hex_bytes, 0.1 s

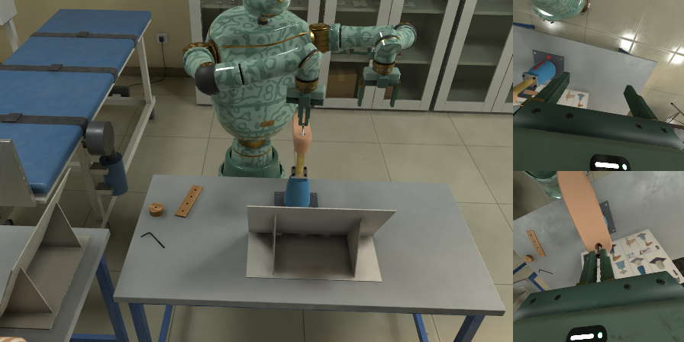R 158 775 1222, 1 100 0, 99 -1 -16, 8. L 416 786 1363, 1 100 -1, 100 -1 -3, 100. Base. Camera 1868, 1 62 78, 100 -1 0

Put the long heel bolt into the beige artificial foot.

8007FD818800800800FFE800800800800800800181800800800
